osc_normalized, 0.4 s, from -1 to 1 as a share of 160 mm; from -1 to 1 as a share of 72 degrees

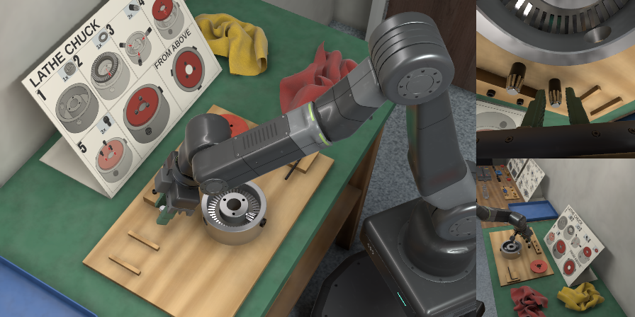R 582 -216 41, 43 -11 -90, 26 97 0, 28. Camera 715 489 1147, -23 -55 -80, -92 39 -1

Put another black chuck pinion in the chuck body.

[0.004, -0.002, 0.001, 0.002, 0.012, 0.000, 0.73]
